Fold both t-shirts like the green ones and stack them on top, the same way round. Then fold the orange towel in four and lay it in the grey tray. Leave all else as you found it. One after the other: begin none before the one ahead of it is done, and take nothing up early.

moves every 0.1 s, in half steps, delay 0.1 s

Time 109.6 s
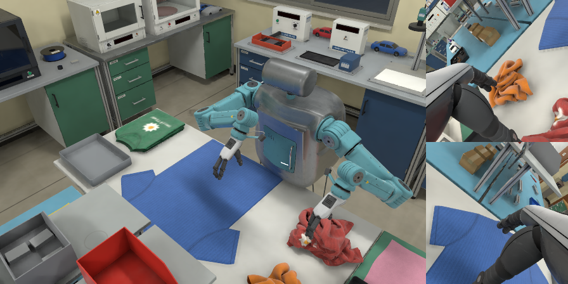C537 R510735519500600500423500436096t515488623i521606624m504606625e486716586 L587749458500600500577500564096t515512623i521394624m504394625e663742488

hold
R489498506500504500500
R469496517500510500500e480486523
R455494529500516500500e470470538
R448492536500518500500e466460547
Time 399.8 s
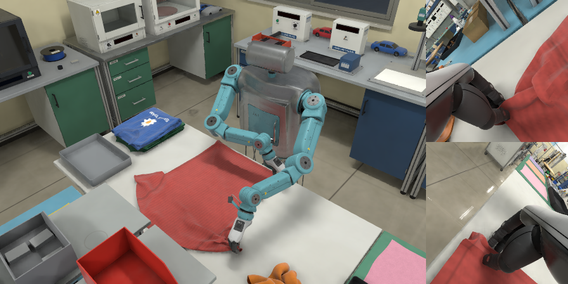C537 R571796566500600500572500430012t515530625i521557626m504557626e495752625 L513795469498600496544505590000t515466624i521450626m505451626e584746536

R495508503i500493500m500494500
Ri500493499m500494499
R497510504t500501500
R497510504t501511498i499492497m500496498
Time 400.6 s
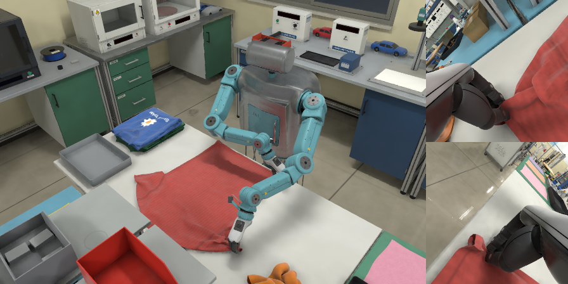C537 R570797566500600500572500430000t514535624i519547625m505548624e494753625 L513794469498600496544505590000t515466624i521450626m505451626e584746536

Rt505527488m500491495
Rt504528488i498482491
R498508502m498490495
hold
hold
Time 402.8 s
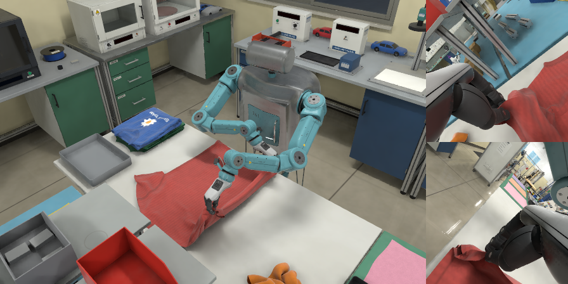C537 R560781575513598488571482432000t514536624i521546624m506547625e479753636 L490761492490599490562514578000t515466624i521450626m505451626e576739537

R474494524495500495500 L438494559498510502500
R476498524495500495500 L438502561498510502500
R476502524495500493500 L440508559497510504500
R476504523495500493500 L442516558497510504500
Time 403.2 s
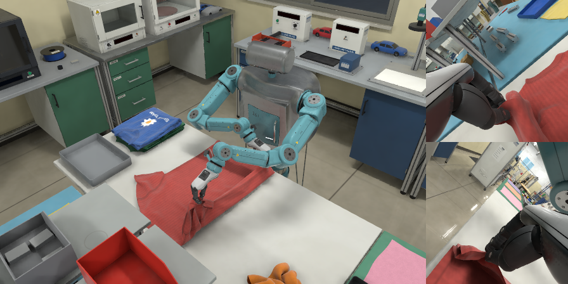C537 R555780580518597484570476433000t514536624i521546624m506547625e473754644 L476760505488599489567516572000t515466624i521450626m505451626e568738541

R476506523495500495500 L442524556495510503500
R478510523495500495500 L445530554495510503500
R478514521495500493500 L452538549497510504500
R481518517495500493500 L457542544497510504500
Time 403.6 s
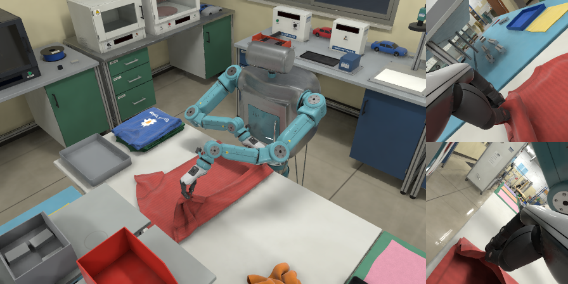C537 R550782585522595479569470434000t514536624i521546624m506547625e468756654 L464765516485598487572520567000t516466624i521450626m505451626e560739548

R483520516495500495500 L461548538497510504500
R486522514495500495500 L466552535497510504500e485504520
R488524512495500495500 L471554528497510504500e490498511
R490524511495500495500 L476554523497508504500e491496507
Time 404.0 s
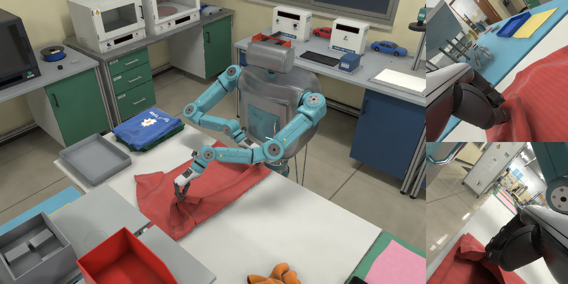C537 R547786588526593476567465435000t514536624i521546624m506547625e466758663 L456776525482597486576523561000t516465624i521450626m505451626e556741554

R493524507495500495500 L485554516498508502500e495502507
R495522505495500495500 L490550511498508502500e497504506
R497520504497500495500 L495546505498506502500e497504504
R498518502497500495500 L497540504498506502500e497502504
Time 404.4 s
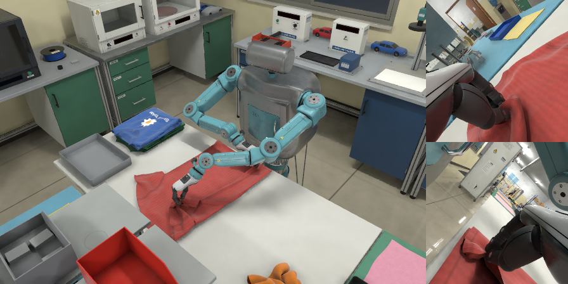C537 R546791589529591472566460437000t514536624i521545624m506547625e465760669 L453787528480597486579525556000t516465624i521450626m505451626e554741556

R498512500 L498524502500504502500
hold
hold
hold
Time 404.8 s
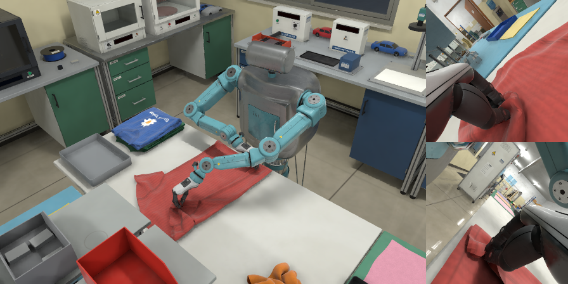C537 R545793589531591471565458437000t514536624i521545624m506547625e465760670 L452791528479597486580526554000t516465624i521449626m505451626e554741557

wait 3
L505488493500498498500
R500498500 L512476486500496498500e510482475
L517468480502496498500e515478468
R502498498 L522468479503496496500e517482470
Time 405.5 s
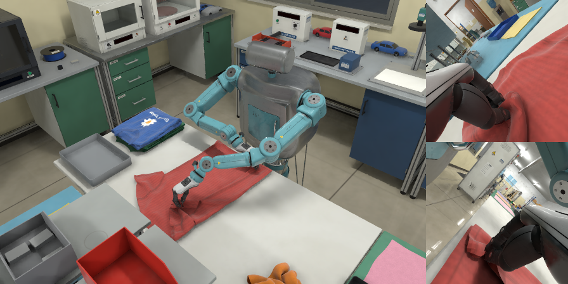C537 R545792589531591471565458437000t514536624i521545624m506547625e465760670 L453788527479597485579525555000t516465624i521449626m505451626e555740554

R502498498 L522466477503494496500
R502496500 L524466474503494496500
R500496500 L529464468505492495500
R500496498 L534464465505490495500
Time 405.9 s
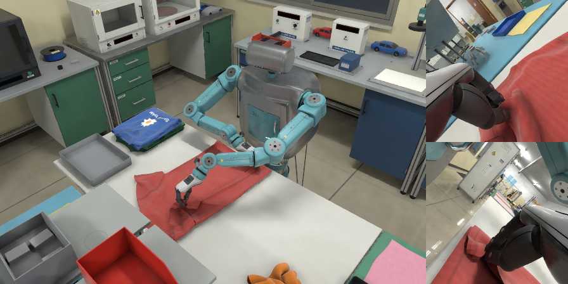C537 R546792589531591471565458437000t514536624i521545624m506547625e466760670 L458781522482597486578523559000t516465624i521450626m505451626e559736548

L536464463505490495500
R502498498 L539466460505490493500
L541474456505488493500
R502498500 L544486454505488493500
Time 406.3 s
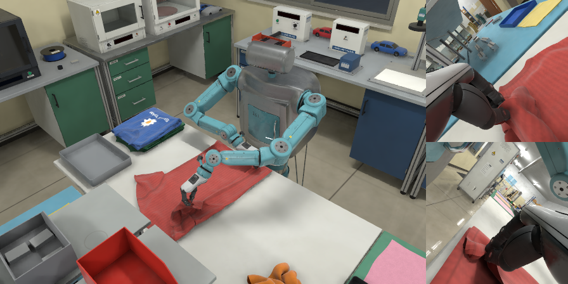C537 R546791589531591471565458437000t514536624i521545624m506547625e466760670 L466774514487599489574517565000t516465624i521450626m505451626e564733543

L547494449505490495500
L542498454505494497500e528490476
R498500500 L517504482
R495500503 L485506516498504502500
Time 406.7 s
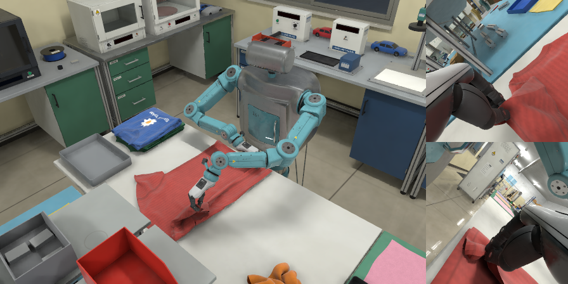C537 R546791589531591471565458437000t514536624i521545624m506547625e466760670 L476772504491599492570512571000t516465624i521450626m505451626e569731538

R493502505 L461516540495508503500
R495504507 L452522549493508505500
R495504507 L454526545493508505500
R495504505 L461530538495508507500
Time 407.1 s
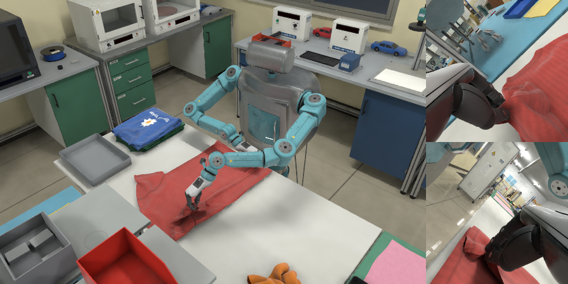C537 R545791590531591471565458437000t514536624i521545624m506547625e465760671 L470775510489599490572515567000t516465624i521450626m505451626e565733541

R495504505 L469536531495506507500
R493504503 L474538526495506505500
R495504503 L478538523495506505500
R495504503 L485538518495506505500
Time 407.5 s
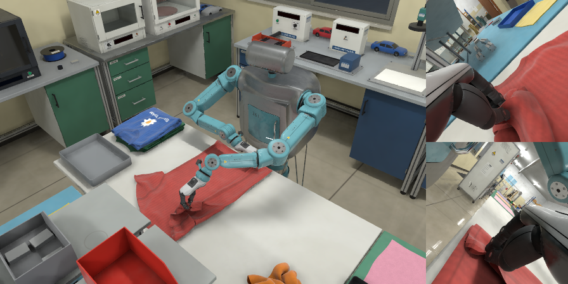C537 R544792591531591471565458437000t514536624i521545624m506547625e464759672 L462782517484598486575521563000t516465624i521450626m505451626e561737547

R497504504 L488536514497504506500
L491532509497502506500
R500502502 L495520505497502504500
hold
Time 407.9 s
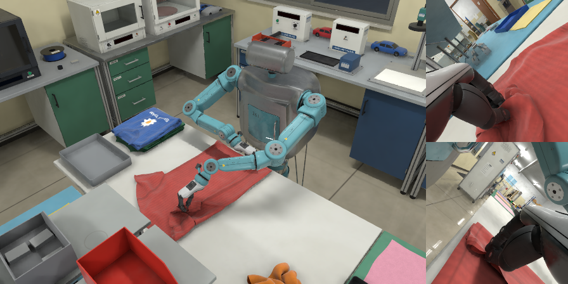C537 R543793592531591471565458437000t514536624i521545624m506547625e464759673 L459789520480597484576525560000t516465624i521450626m505451626e560741550

R500500500
hold
L500496500
L505478495502498498500
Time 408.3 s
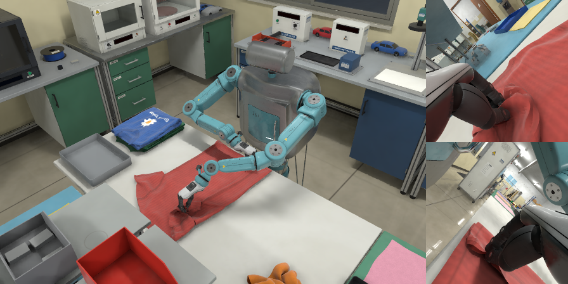C537 R543793592531591471565458437000t514536624i521545624m506547625e464759673 L459790520480597484576526559000t516465624i521450626m505451626e560742550

L510458487503498496500
L517446480503496496500e512468474
L522442475505496495500e515466470
L529438470505494495500e517468470
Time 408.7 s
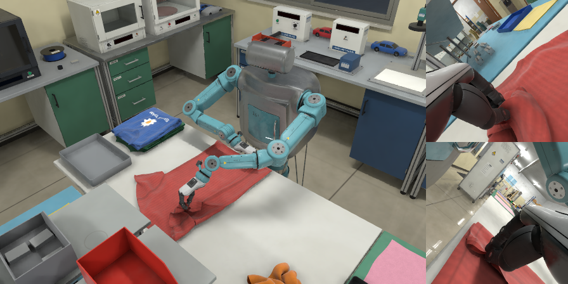C537 R543793592531591471565458437000t514536624i521545624m506547625e464759673 L462781517482597485575524562000t516465624i521450626m505451626e562738547

L536440463505492495500
L544440452505490495500
L553446446505490493500
L558458438505488493500
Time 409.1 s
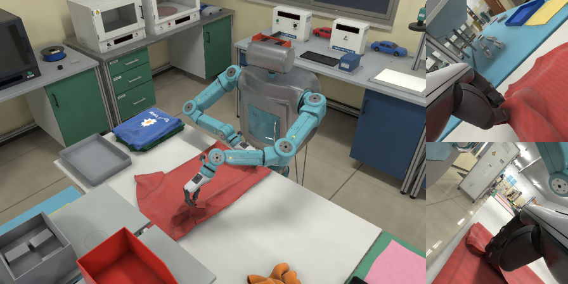C537 R543793592531591471565458437000t514536624i521545624m506547625e464759673 L470769509486598488572518567000t516465624i521450626m505451626e566732540

L563474435507486493500
L563490433507486495500
L563502433505484497500e538490476
L563512437505482495500e533494481
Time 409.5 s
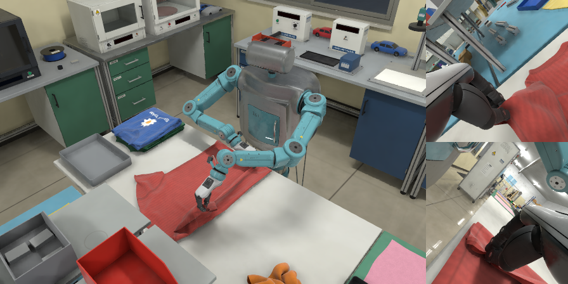C537 R543793592531591471565458437000t514536624i521545624m506547625e464759673 L484764495491599491566512574000t516465624i521450626m505451626e574728534

L558514442505482495500
L551524449505486497500
L544530454502488498500
L536534463500490498500
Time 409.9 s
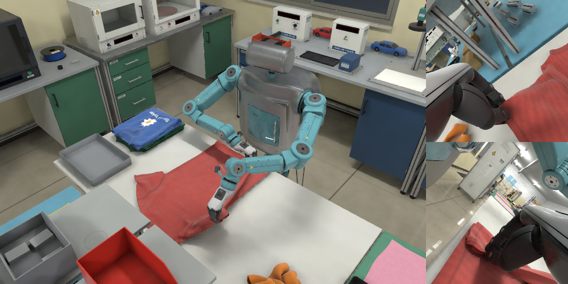C537 R543793592531591471565458437000t514536624i521545624m506547625e464759673 L496768483495600494557508582000t515465624i521450626m505451626e581728531

L529534472500492498500
L517522482
L505506493500498500500
hold
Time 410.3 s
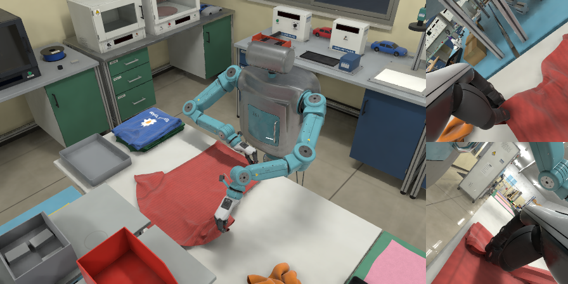C537 R543793592531591471565458437000t514536624i521545624m506547625e464759673 L501774478496600494553507584000t515466624i521450626m505451626e583731531

L500500502
hold
hold
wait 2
L490490511500502500500
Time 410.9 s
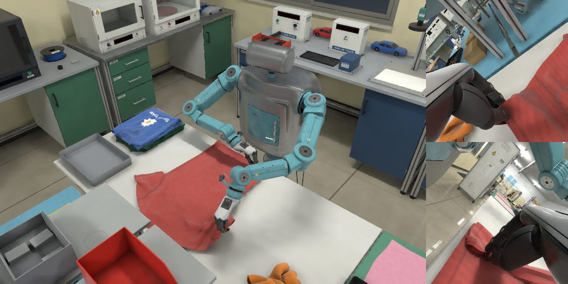C537 R543793592531591471565458437000t514536624i521545624m506547625e464759673 L501774478496600494553507585000t515466624i521450626m505451626e583731531

L479480519500504500500
L471474528498506502500
L469474531498506502500
L466478535498508502500
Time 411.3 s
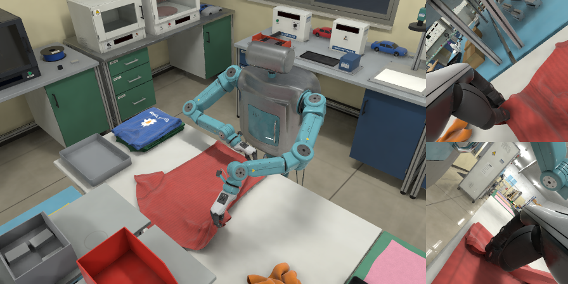C537 R543793592531591471565458437000t514536624i521545624m506547625e464759673 L497770483495600493556508583000t515465624i521450626m505451626e582730531

L459482540498510502500
L457488544498512502500e478492509
L454492549495512503500e478492509
L451496551495514505500
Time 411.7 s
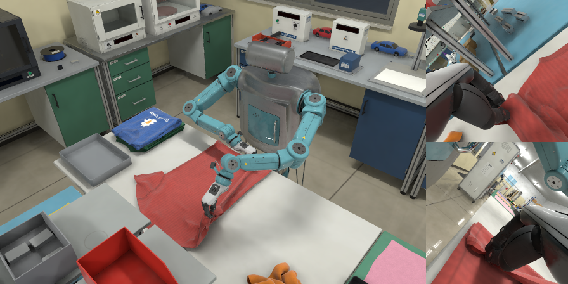C537 R543793592531591471565458437000t514536624i521545624m506547625e464759673 L488766492494599492562510578000t515465624i521450626m505451626e577728533

L449502555495514505500
L449512553495512505500
L449520553495512505500
L452526549495512505500
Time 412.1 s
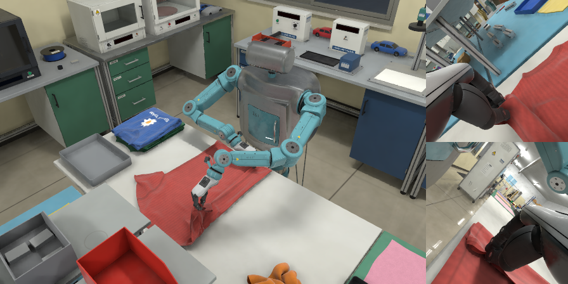C537 R543793592531591471565458437000t514536624i521545624m506547625e464759673 L477767503489599489568516571000t516465624i521450626m505451626e572729536

L454532547495512505500
L458538546495510503500
L461540542495508503500
L464542537497506506500
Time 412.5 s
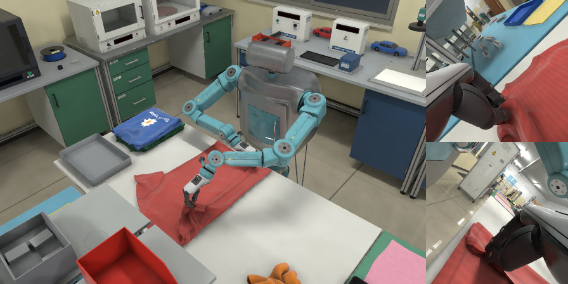C537 R543793592531591471565458437000t514536624i521545624m506547625e464759673 L467774513485598486573520565000t516465624i521450626m505451626e566733541

L469544531497506506500
L476544526497506504500
L478542523497506504500
L483538518497504504500
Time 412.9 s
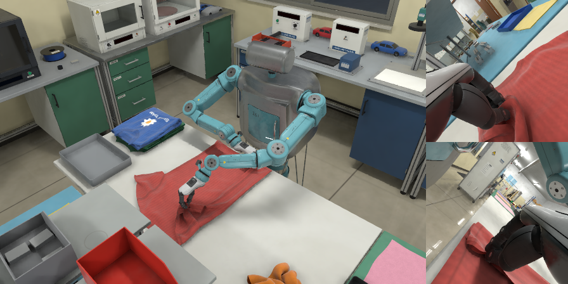C537 R543793592531591471565458437000t514536624i521545624m506547625e464759673 L460784519482597485575524561000t516465624i521450626m505451626e561738547

L486534514497502504500
L492520509
hold
hold
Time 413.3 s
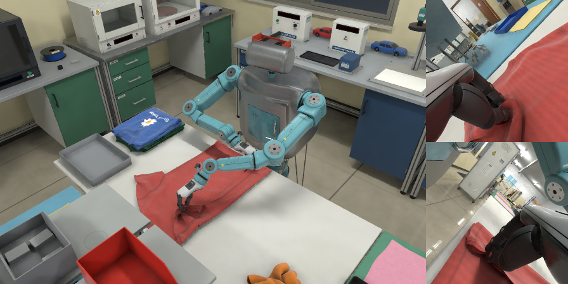C537 R543793592531591471565458437000t514536624i521545624m506547625e464759673 L458789522480597484576526560000t516465624i521450626m505451626e559741551

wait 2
L498500502t503468486
Rt503519493i499492496m499497497 L496502501t502477491i499513494m499505496
R498500502t502502498i500510501m499512500 L495502503t500496497i500493500m499490498
R495500503t501490500i501522501m499518500 L495504505t499509500i500487499m499485500
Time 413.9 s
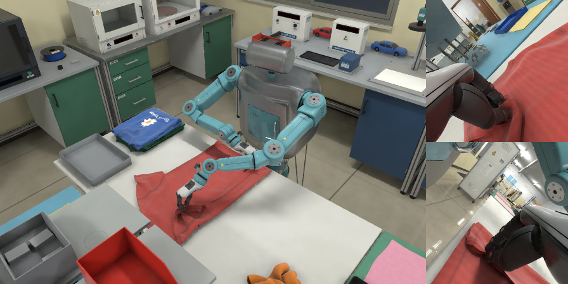C537 R543793592531591471565458437000t514536624i522546624m506548625e464759673 L457790522480597484576526560001t516465624i522449626m504450626e558741552

R493500507t501486501i499519500m499516500 L490504511t499512500i499483499m500480500
R488500512i499519500m499514501 L486504514t499514501i499483499m501485500
R483500516t500494501i499508500 L481500517t500506500i500491500m500493499e481488515
R481498517 L478498523i500497501m500499500e477482519
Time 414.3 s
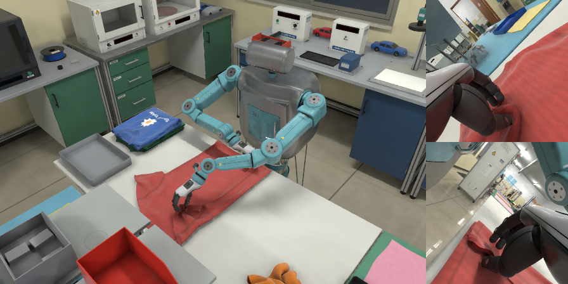C537 R541793594531591471565458437028t515524624i521569625m504567625e463758675 L455791524480597484576526560030t515476624i521431625m504430625e556741554

R478496521i500499501m500501500 L478496523i500501501e474480522
R478492523 L478490523e476478521
R478482521 L483478520t500499501e484476510
R479474515 L487468516e492478501
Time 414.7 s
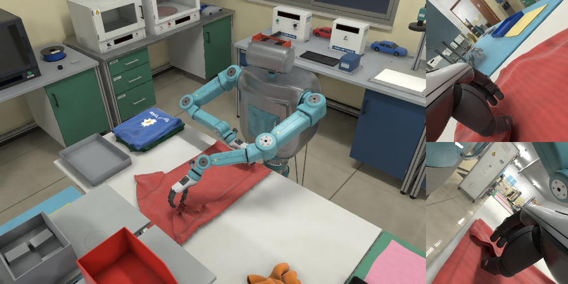C537 R537792598531591471565458437030t515524625i521569626m504569626e460754680 L450789529480597484576526560031t515476624i521430626m504431626e551737558

R487480508 L494476509
hold
hold
L500500500
hold
